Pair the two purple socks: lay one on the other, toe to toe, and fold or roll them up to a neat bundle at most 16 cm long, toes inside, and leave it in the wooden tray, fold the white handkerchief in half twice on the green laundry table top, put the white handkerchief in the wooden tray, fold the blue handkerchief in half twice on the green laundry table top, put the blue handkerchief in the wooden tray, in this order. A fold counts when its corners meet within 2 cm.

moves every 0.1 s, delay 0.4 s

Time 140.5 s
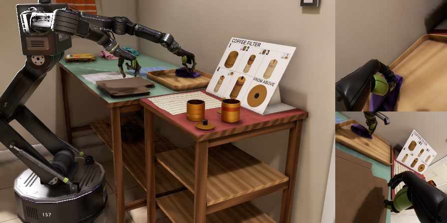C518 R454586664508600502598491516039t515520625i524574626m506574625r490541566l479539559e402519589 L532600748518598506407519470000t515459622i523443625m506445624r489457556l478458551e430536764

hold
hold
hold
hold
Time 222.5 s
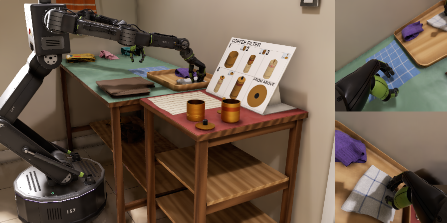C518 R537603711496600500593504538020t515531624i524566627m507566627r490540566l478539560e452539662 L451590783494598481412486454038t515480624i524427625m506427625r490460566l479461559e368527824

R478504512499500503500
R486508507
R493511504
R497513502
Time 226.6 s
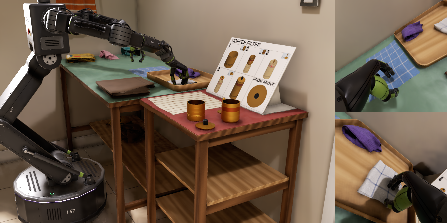C518 R518607705502600501591498541031t515523624i524569625m507569625r490540566l478539560e449537637 L451590783494598482412486454038t515480624i524427625m506427625r490460566l479461559e368527823

R523503510t500501500i501500500m500500501r500500497
R522502510t500498501r500500497l500500498
R516502508r500500499
R508502504t500498501i500502501m500502501r500500502l500500501
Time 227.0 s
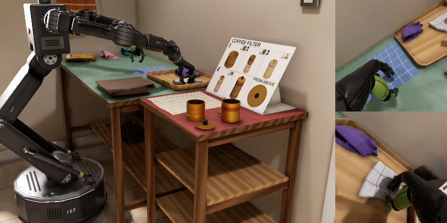C518 R528607709502600501591498541016t515533623i523563624m506564623r490540563l479539557e451539648 L451590783494598482412486454038t515480624i524427625m506427625r490460566l479461559e368527823

R502503501t500502500i500501501m500500501r500500505l500500504
R501503500t501512497i499495499m500495499r499500502l500500502
R501503500t502522493i499490497m499491497r499501498l500501499
R501502501t502522492i499489497m499490496r500500497
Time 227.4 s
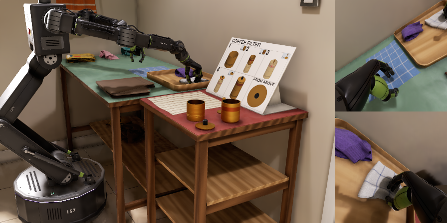C518 R535607712502600501591498541019t515530624i524564624m506564624r491540561l479539555e452541658 L451590783494598482412486454038t515480624i524427625m506427625r490460566l479461559e368527823

R501501501r500500497l501501498
R501501501i499492498m500493498r500500497l501501498
R501502501t502514494l500500498
R501502501t502515494i498491497m500492497r500501497l500500498
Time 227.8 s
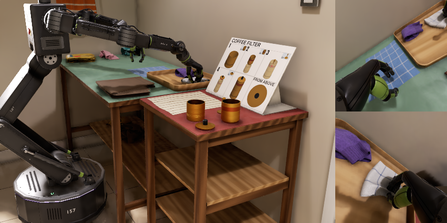C518 R536607713502600501591497541002t516542621i523559624m506559623r490541562l479540556e452541661 L451590783494598482412486454038t515480624i524427625m506427625r490460566l479461559e368527823

Rt502516494m500492497l500500498
R499501500m499492497r500501498l500501498
Rt502517493i499490497m499491497r500501498l500501498
hold
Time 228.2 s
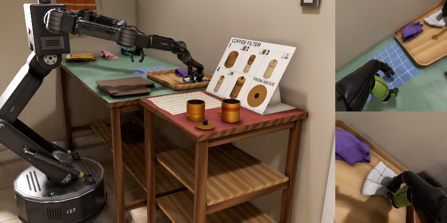C518 R538607713503600501591497541001t516542621i523558624m506558623r490541559l479541554e452541664 L451590783494598482412486454038t515480624i524427625m506427625r490460566l479461559e368527823

R498500499m500491496r500501499
Rt502518492i498489496m500490495
hold
R498501500m499490496
hold
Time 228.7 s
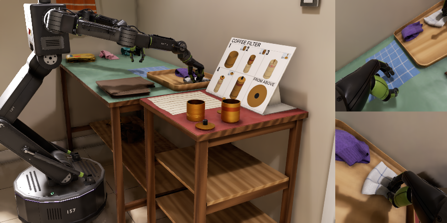C518 R538607714503600501591497541001t516542622i523558625m506557624r490542556l478542551e452541664 L451590783494598481412486454038t515480624i524427625m506427625r490460566l479461559e368527823

Rt502519492
hold
Rm500490495
hold
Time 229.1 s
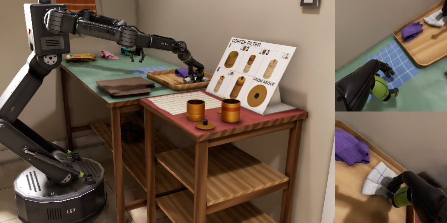C518 R538607714503600501591497541001t516541622i523557625m506557624r490542556l478542551e452541664 L451590783494598482412486454038t515480624i524427625m506427625r490460566l479461559e368527823

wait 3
R499494500501500498500
R499486500503500495500e503492484
R500481500503500493500
R498481499503500493500
R496481499504500493500
R494482499504500493500
R490485498503500494500
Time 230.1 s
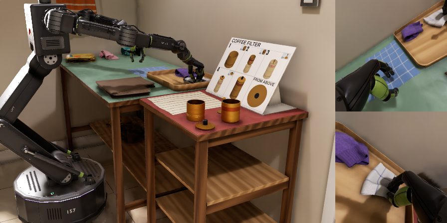C518 R539603714508600503591492541001t516542622i523558625m506557624r490542556l478542551e452538658 L451590783494598481412486454038t515480624i524427625m506427625r490460566l479461559e368527823

R486488497502500495500
R482492496501500497500
R480497495501500499500t502519492
R480499495
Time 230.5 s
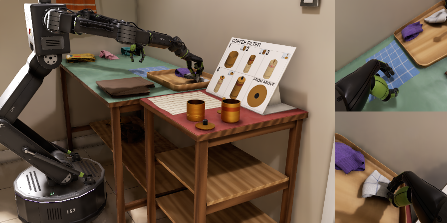C518 R538597714517598508590481540001t516542622i523558625m506557624r490542556l478542551e452536651 L451590783494598482412486454038t515480624i524427625m506427625r490460566l479461559e368527824

R480500495i498488496e496497485
R479500496
R481499496m499489495
R488499497t502520491
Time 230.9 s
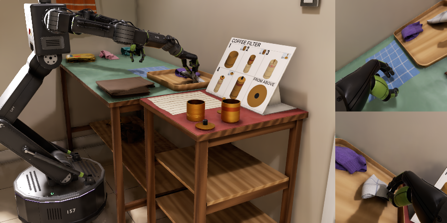C518 R532594712522597510588476540001t516542622i523558625m506557625r490542556l478542551e451535641 L451590783494598482412486454038t515480624i524427625m506427625r490460566l479461559e368527823

hold
Ri498488495
hold
hold
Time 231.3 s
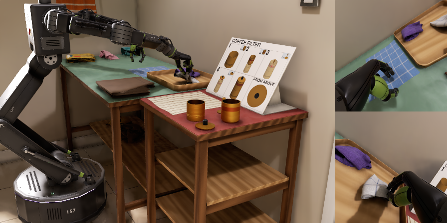C518 R524594710522597510588476540001t516542623i523558625m506557625r490542556l478542551e449535634 L451590783494598482412486454038t515480624i524427625m506427625r490460566l479461559e368527823

hold
R503490502501500497500
R507482504502500494500
R510480505503500494500
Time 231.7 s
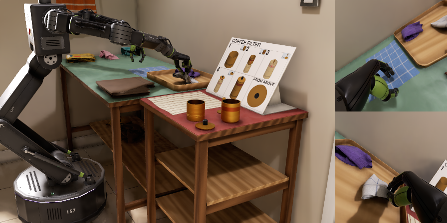C518 R523594710522597510588476540000t516542623i523557625m505557625r490542556l478542551e448535633 L451590783494598482412486454038t515480624i524427625m506427625r490460566l479461559e368527823

R511482505503500494500
R515484505503500494500
R518487506502500495500
R520489506502500495500
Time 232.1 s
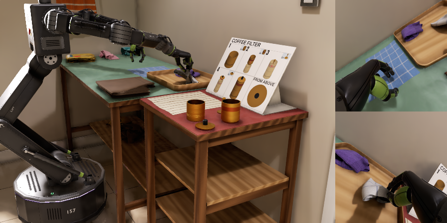C518 R525589711527596512587470539000t515542623i523557625m505557625r490542556l478542551e448535633 L451590783494598482412486454038t515480624i524427625m506427625r490460566l479461559e368527823

R519489507502500496500
R511493504
hold
R499498499500500499500
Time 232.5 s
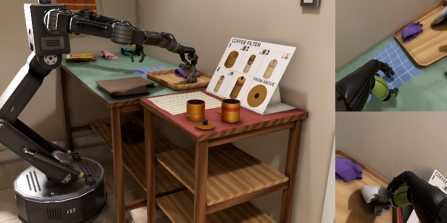C518 R534583714535592516584462538000t515542623i523557625m505557625r490542556l478542551e450535638 L451590783494598482412486454038t515480624i524427625m506427625r490460566l479461559e368527823

hold
R498499500
hold
hold
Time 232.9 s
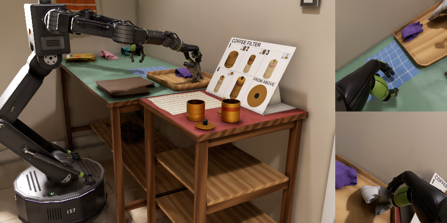C518 R537582715537592516583460538000t515542623i523557625m505557625r490542556l478542551e450534640 L451590783494598482412486454038t515480624i524427625m506427625r490460566l479461559e368527824

hold
hold
hold
hold
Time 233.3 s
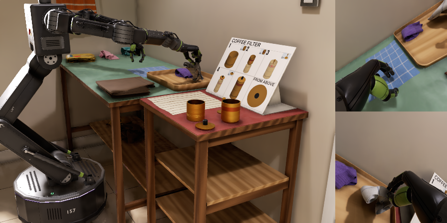C518 R537582715537591516583460538000t515542623i523557625m505557625r490542556l478542551e450535640 L451590783494598482412486454038t515480624i524427625m506427625r490460566l479461559e368527823

hold
hold
hold
hold
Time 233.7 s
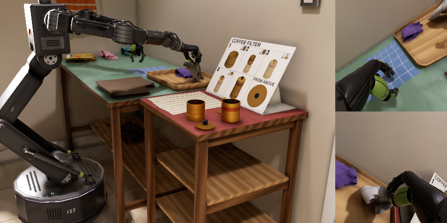C518 R537582715537591516583460538000t515542623i523557625m505557625r490542556l478542551e450535640 L451590783494598482412486454038t515480624i524427625m506427625r490460566l479461559e368527824

hold
hold
hold
R500499502500499492500
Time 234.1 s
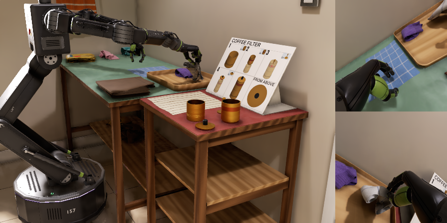C518 R537582715537591516583460538000t515542623i523557625m505557625r490542556l478542551e450535640 L451590783494598482412486454038t515480624i524427625m506427625r490460566l479461559e368527823

R501500503500498484500
R501502503500498482500
R501501503500497481500
R501501504500497481500e492527502
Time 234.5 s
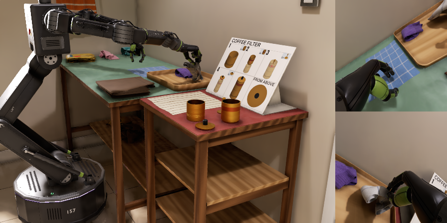C518 R538581715538591517583458538000t515542623i523557625m505557625r490542556l478542551e450535640 L451590783494598482412486454038t515480624i524427625m506427625r490460566l479461559e368527823

R502502504500498481500
R502501504500498481500
R502502503500497481500
R503502502500498481500e489529513
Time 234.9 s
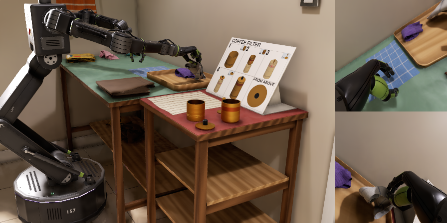C518 R539582716561577518567438542000t516542622i523558625m505557625r490542556l478542551e448545638 L451590783494598482412486454038t515480624i524427625m506427625r490460566l479461559e368527824

R502503502500498483500
R500501502500498489500m500488494
hold
hold
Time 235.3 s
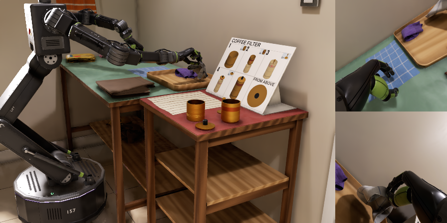C518 R542583718581556520543421544000t516542622i523558625m505557625r490542556l478542551e442560642 L451590783494598482412486454038t515480624i524427625m506427625r490460566l479461559e368527823

hold
hold
hold
R498497501
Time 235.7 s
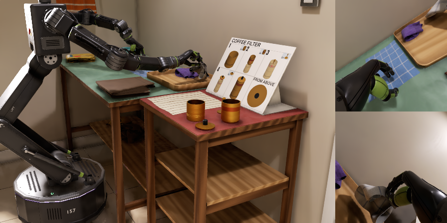C518 R542583718585548522535418545000t516542622i523558625m506557625r490542556l478542551e441563644 L451590783494598482412486454038t515480624i524427625m506427625r490460566l479461559e368527823

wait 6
R503504496500500499500
R506509492501500498500
R504511491
R499510493
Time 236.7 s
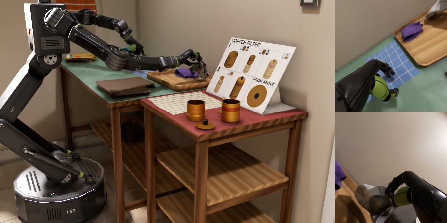C518 R542583719585548522535418545000t516542622i523558625m506557625r490542556l478542551e441563644 L451590783494598482412486454038t515480624i524427625m506427625r490460566l479461559e368527823

R490508496500501502500
R482505500500501505500
R478504502501502507500
R478504502501502510500
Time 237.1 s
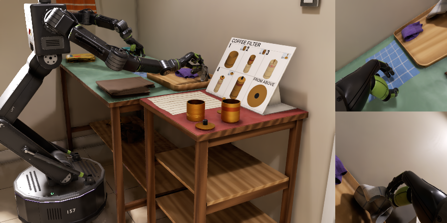C518 R544587716586546522533417544000t516542622i523558625m506557625r490542556l478542551e441564645 L451590783494598482412486454038t515480624i524427625m506427625r490460566l479461559e368527823

R481505500501502513500
R482505499502502516500
R483506498503503517500
R484506498503503516500
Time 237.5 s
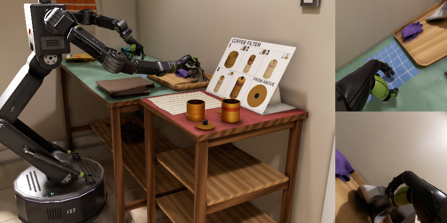C518 R537590716582553521541419543000t516542622i523558625m506557625r490542556l478542551e437566639 L451590783494598482412486454038t515480624i524427625m506427625r490460566l479461559e368527823

R489504499501501510500
R496500499500500504500
hold
hold
